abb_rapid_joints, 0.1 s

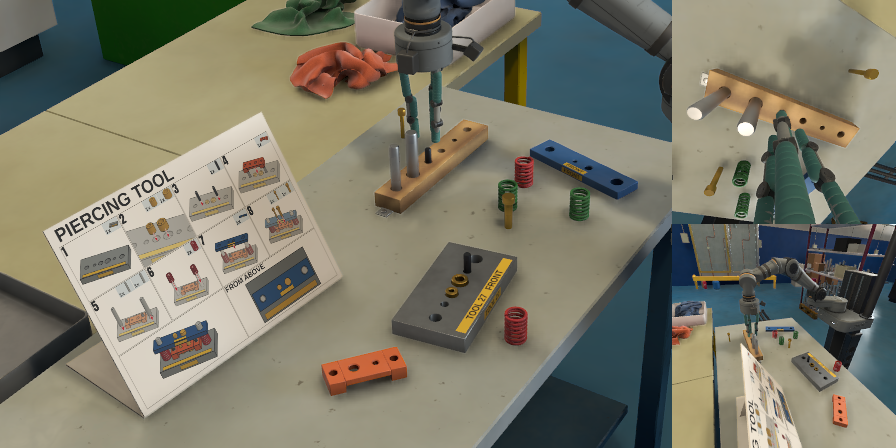R joints 19 -28 49 62 -24 82 -80, 669 24 97, -1 0 -100, 91 -41 -1, 32. Torso joints 764. Base. Camera -315 1513 1081, 53 -65 -55, -80 -59 -8
MoveAbsJ [18.7,-28.0,48.9,62.3,-23.8,82.4,-80.0], vmax, fine, tool0;
g_MoveTo 32.0;
Set_torso [764.3];
Set_base [0.0,0.0,0.0];

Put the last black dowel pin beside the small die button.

MoveAbsJ [19.5,-29.1,49.3,64.0,-22.6,79.2,-78.4], vmax, fine, tool0;
Set_base [0.0,-0.1,0.0];
